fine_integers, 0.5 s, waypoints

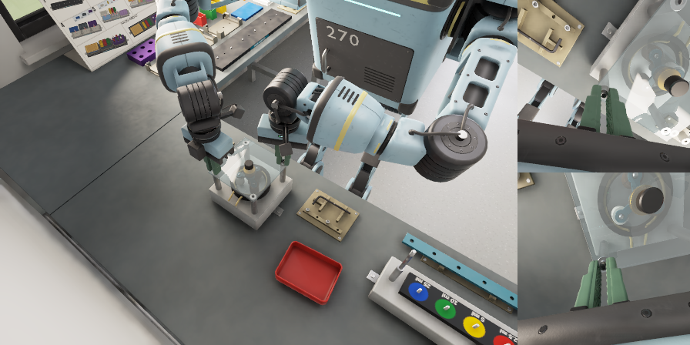R 552 -131 140, 0 0 -100, 3 100 0, 9. L 433 -9 139, 0 0 -100, 38 -92 0, 9. Base. Camera 872 272 781, -46 -38 -80, -60 80 -3
55200,-13095,14033,-462,-31408,34,881,43326,-909,13904,-30799,-6127,16,854,0,0,0

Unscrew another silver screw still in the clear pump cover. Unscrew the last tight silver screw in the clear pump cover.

55096,-13120,14030,10554,-29609,22,0,43328,-917,13910,-26747,-16481,15,43,13,5,1
